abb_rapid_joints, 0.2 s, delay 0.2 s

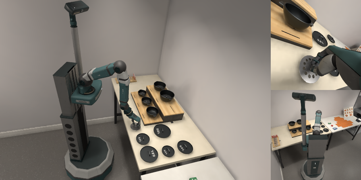R joints 10 52 126 -35 0, 505 -64 32, -1 0 -100, 98 -17 -1, 4, tips 15 36 124, 24 56 126, 7 55 125. Torso joints 753. Base. Camera 538 -1120 1151, -5 82 -57, 99 11 7
MoveAbsJ [10.1,52.2,126.5,-35.4,-0.1], vmax, fine, tool0;
g_MoveTo 4.2;
Set_thumb [15.4,36.1,124.3];
Set_index [23.8,56.0,125.7];
Set_middle [6.6,54.7,125.4];
Set_torso [753.2];
Set_base [0.0,0.0,0.0];

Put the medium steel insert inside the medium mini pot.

MoveAbsJ [6.1,40.8,127.4,-25.0,-0.2], vmax, fine, tool0;
g_MoveTo 0.0;
Set_thumb [16.4,45.0,121.4];
Set_index [22.6,50.9,123.6];
Set_middle [5.6,50.4,123.9];
Set_base [-0.1,0.0,0.0];
